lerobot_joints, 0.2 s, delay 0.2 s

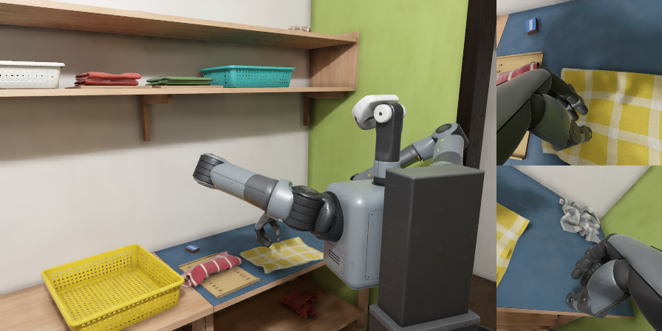R joints 114 72 -124 123 -134 48 -81, 529 -175 92, 14 0 -99, 99 -5 14, 20, tips 17 29 124, 25 65 124, 6 65 124, -14 65 121. L joints 95 70 -105 126 72 -66 137, 533 140 88, -8 -40 -91, -56 -74 37, 17, tips 16 -30 124, 25 -63 125, 6 -63 125, -14 -63 121. Torso joints 603. Base. Camera -719 579 663, 94 -26 -20, -27 -96 -2
{"right_j1.pos": 114.2, "right_j2.pos": 72.0, "right_j3.pos": -123.6, "right_j4.pos": 123.1, "right_j5.pos": -133.8, "right_j6.pos": 48.2, "right_j7.pos": -80.7, "right_grip.pos": 21, "right_thumb_x.pos": 17.2, "right_thumb_y.pos": 28.9, "right_thumb_z.pos": 123.6, "right_index_x.pos": 25.2, "right_index_y.pos": 65.3, "right_index_z.pos": 124.1, "right_middle_x.pos": 5.6, "right_middle_y.pos": 64.9, "right_middle_z.pos": 124.1, "right_ring_x.pos": -14.2, "right_ring_y.pos": 65.4, "right_ring_z.pos": 121.1, "left_j1.pos": 95.0, "left_j2.pos": 70.2, "left_j3.pos": -105.0, "left_j4.pos": 125.8, "left_j5.pos": 72.3, "left_j6.pos": -66.0, "left_j7.pos": 137.4, "left_grip.pos": 17, "left_thumb_x.pos": 16.4, "left_thumb_y.pos": -30.2, "left_thumb_z.pos": 124.0, "left_index_x.pos": 25.0, "left_index_y.pos": -63.5, "left_index_z.pos": 125.0, "left_middle_x.pos": 5.6, "left_middle_y.pos": -63.5, "left_middle_z.pos": 124.5, "left_ring_x.pos": -14.0, "left_ring_y.pos": -63.3, "left_ring_z.pos": 120.8, "t1.pos": 603.0, "forward.pos": 0.0, "left.pos": 0.0, "turn_left.pos": 0.0}

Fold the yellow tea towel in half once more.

{"right_j1.pos": 114.2, "right_j2.pos": 71.8, "right_j3.pos": -123.5, "right_j4.pos": 123.2, "right_j5.pos": -133.8, "right_j6.pos": 48.5, "right_j7.pos": -80.5, "right_grip.pos": 21, "right_thumb_x.pos": 17.1, "right_thumb_y.pos": 28.6, "right_thumb_z.pos": 123.6, "right_index_x.pos": 24.8, "right_index_y.pos": 65.4, "right_index_z.pos": 124.1, "right_middle_x.pos": 5.6, "right_middle_y.pos": 65.0, "right_middle_z.pos": 124.1, "right_ring_x.pos": -14.4, "right_ring_y.pos": 65.4, "right_ring_z.pos": 121.1, "left_j1.pos": 95.0, "left_j2.pos": 70.6, "left_j3.pos": -105.1, "left_j4.pos": 126.3, "left_j5.pos": 71.9, "left_j6.pos": -66.1, "left_j7.pos": 137.6, "left_grip.pos": 17, "left_thumb_x.pos": 16.5, "left_thumb_y.pos": -30.3, "left_thumb_z.pos": 124.0, "left_index_x.pos": 24.5, "left_index_y.pos": -63.4, "left_index_z.pos": 124.9, "left_middle_x.pos": 5.6, "left_middle_y.pos": -63.3, "left_middle_z.pos": 124.9, "left_ring_x.pos": -14.3, "left_ring_y.pos": -63.6, "left_ring_z.pos": 120.7, "t1.pos": 603.0, "forward.pos": -1.6, "left.pos": 0.0, "turn_left.pos": 0.4}
